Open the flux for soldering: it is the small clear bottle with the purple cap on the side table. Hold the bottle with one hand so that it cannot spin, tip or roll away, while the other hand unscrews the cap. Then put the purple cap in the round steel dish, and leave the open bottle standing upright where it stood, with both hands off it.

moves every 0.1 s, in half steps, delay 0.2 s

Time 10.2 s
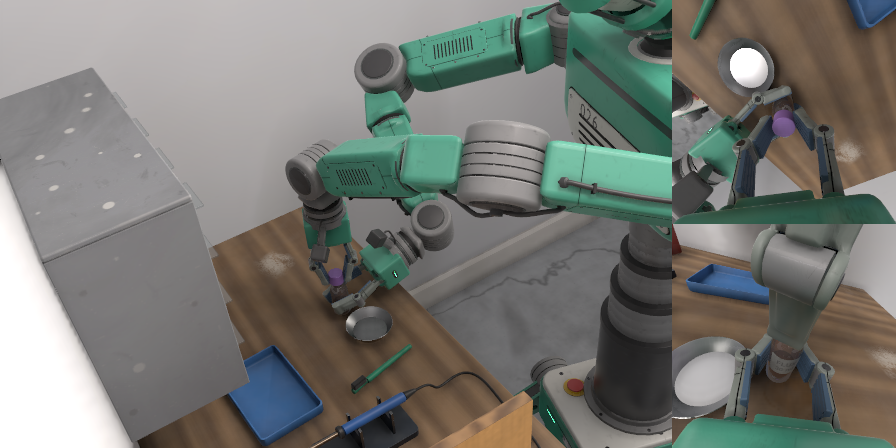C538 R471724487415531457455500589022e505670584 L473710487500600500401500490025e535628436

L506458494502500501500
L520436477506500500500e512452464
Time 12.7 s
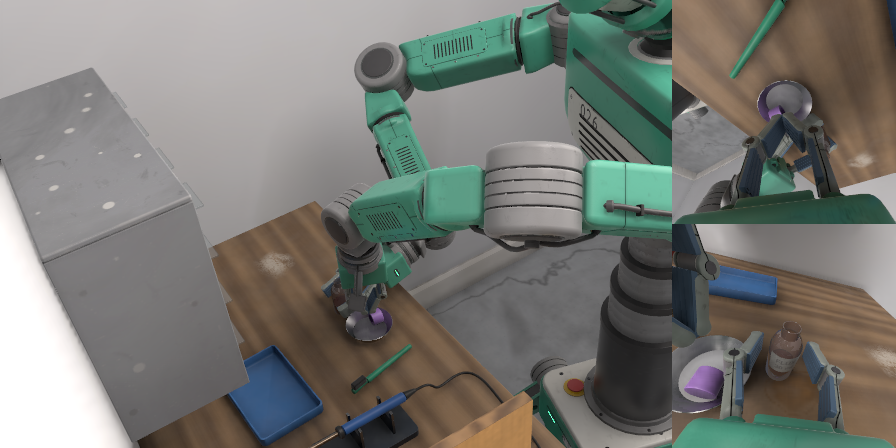C538 R473723488415531457454500589050e505669586 L486714472498599516401500490000e539618410

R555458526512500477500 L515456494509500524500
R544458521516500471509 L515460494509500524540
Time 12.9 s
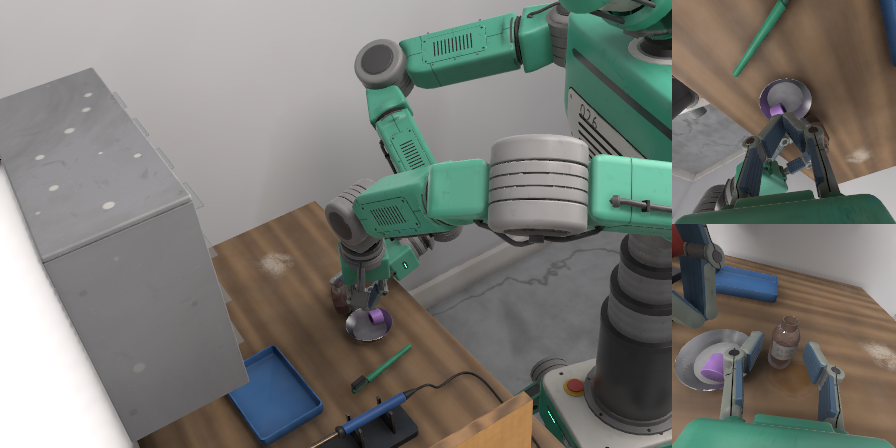C538 R479720491417535457454500589050e505666589 L487711472492598518401494490000e542612408

R535454516517500468500 L515464492507500523535
R530452512517500468512 L515464494508500521523
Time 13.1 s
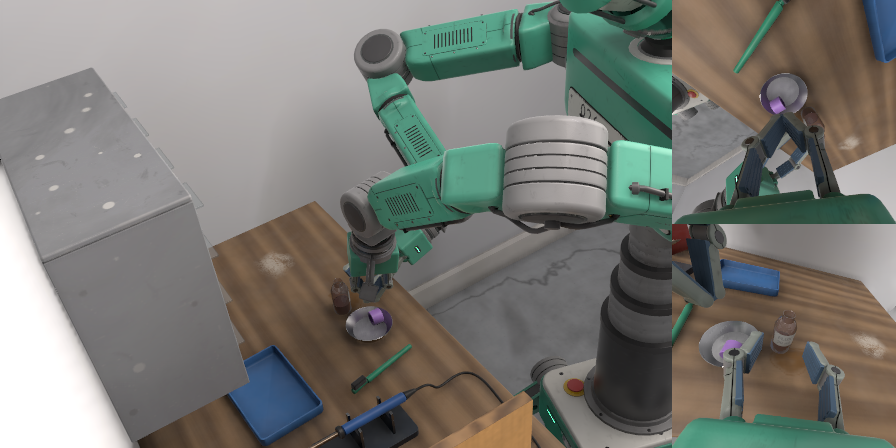C538 R484716493420544459454500589050e505660591 L488706471484596521402486489018e546607406

R522452509516502470500 L516466495506500521500
R515456505515502473500 L516472495505500516505e531452521
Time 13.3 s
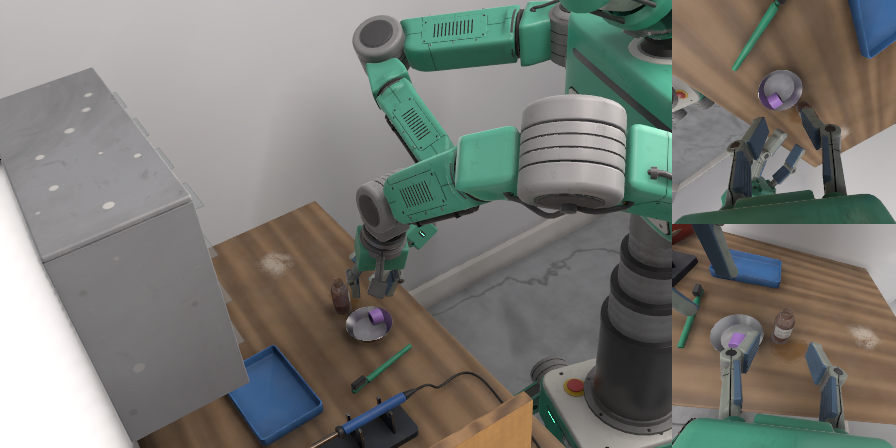C538 R488712495426555462454500589062e505653593 L489703470476594523403478489046e549601406

R510466501511500480500 L512480495505500512500e523462526
R506478500506500489500 L507486498504500508500e513478517
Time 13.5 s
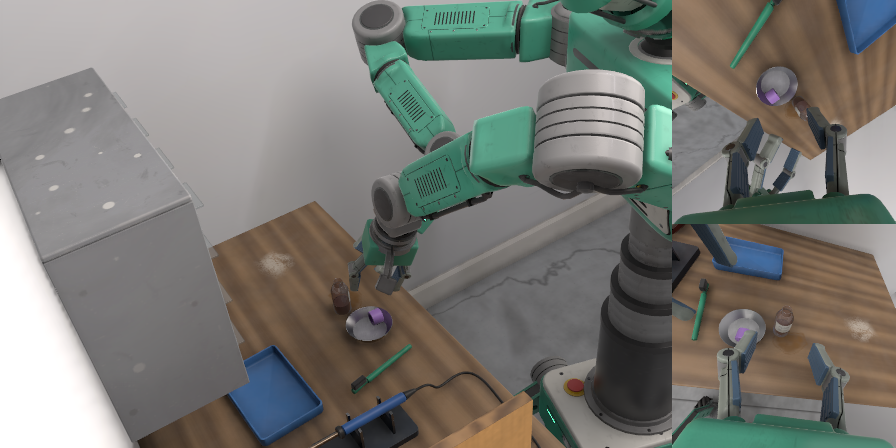C538 R490707496432565466455500589062e505647593 L491700470469592526405471488058e553595408

Le504494508
R501496498501500498500
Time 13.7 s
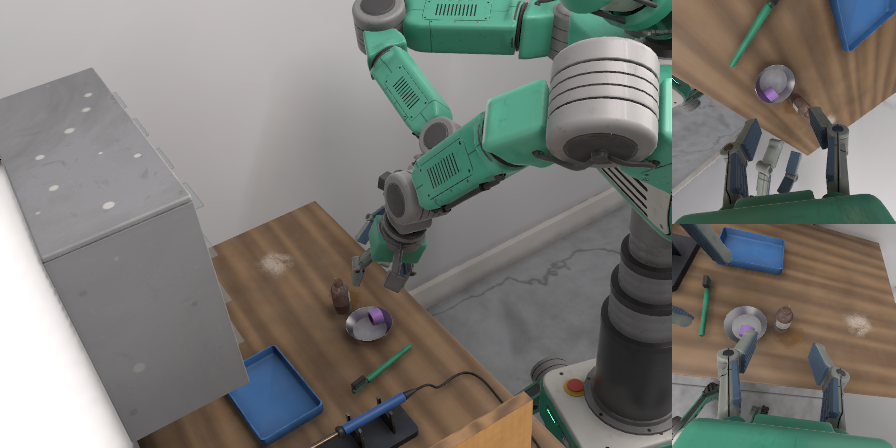C538 R490704496436570468454500589062e505644593 L492698470466590527406468488059e555592410

hold
hold
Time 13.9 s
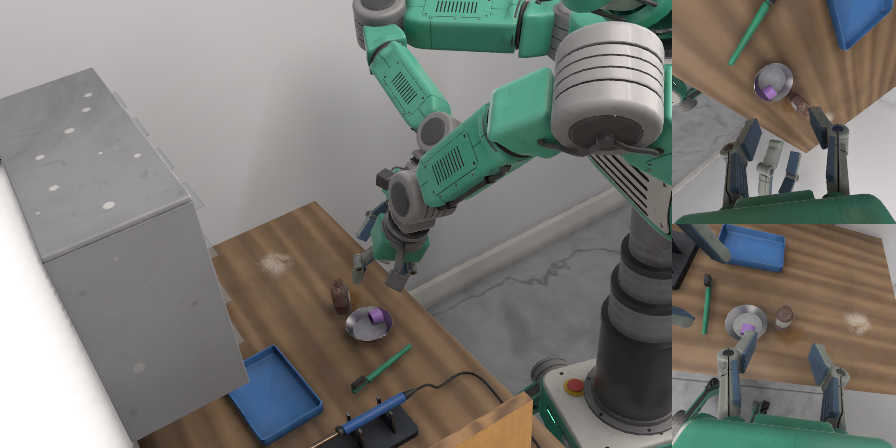C538 R490704496437571468455500589062e505644593 L492698470465590527406467488059e556591411

hold
hold
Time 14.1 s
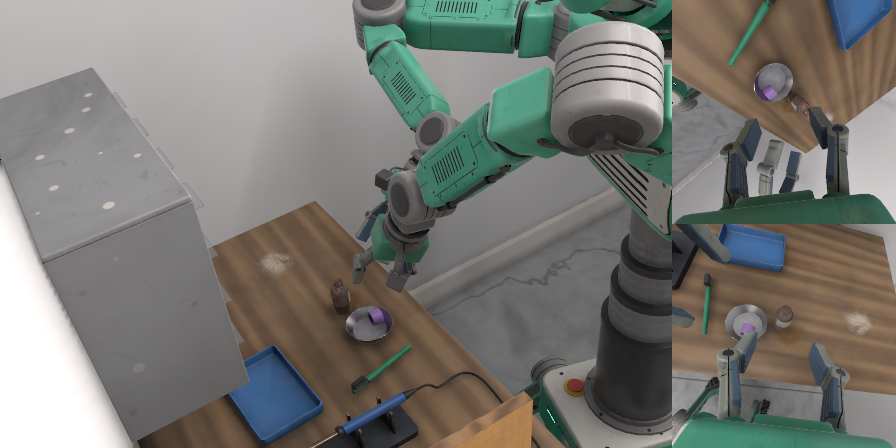C538 R490704496437571468455500589062e505644593 L492698470465590527406467488059e556591411

hold
hold
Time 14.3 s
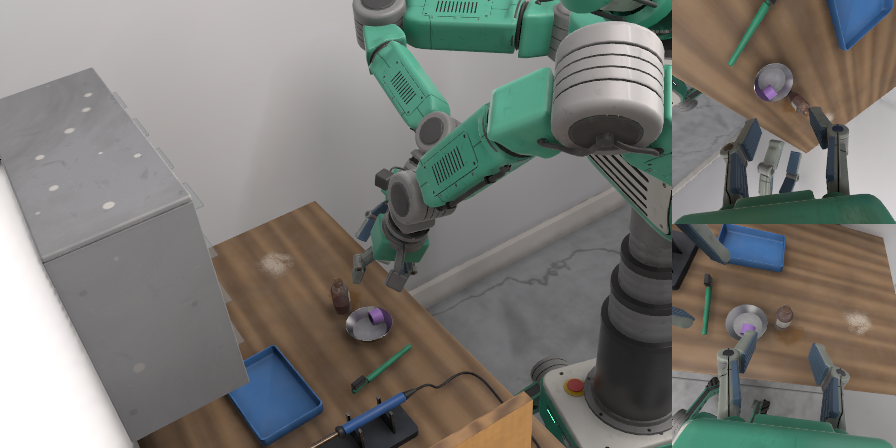C538 R490704496437571468455500589062e505644593 L492698470465590527406467488059e556591411

hold
hold
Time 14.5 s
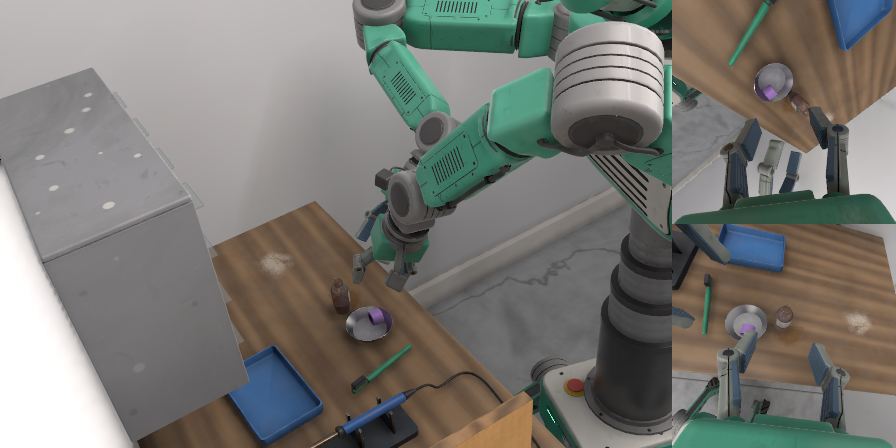C538 R490704496437571468455500589062e505644593 L492698470465590527406467488059e556591411

hold
hold
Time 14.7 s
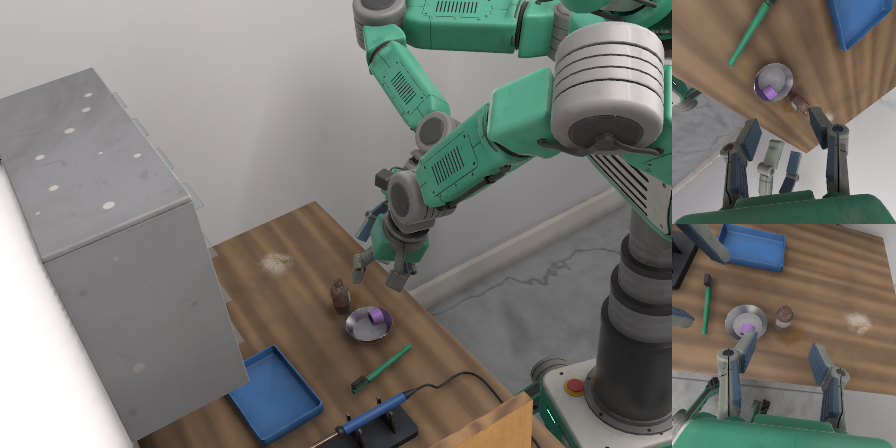C538 R490704496437571468455500589062e505644593 L492698470465590527406467488059e556591411

hold
hold
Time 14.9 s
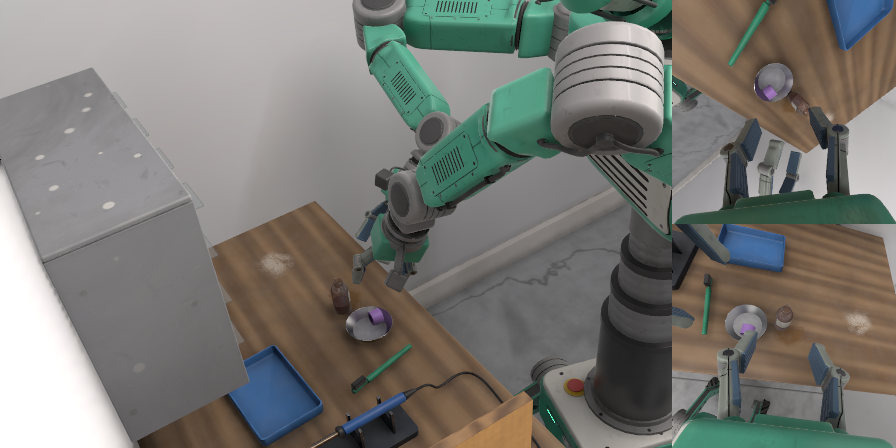C538 R490704496437571468455500589062e505644593 L492698470465590527406467488059e556591411

done
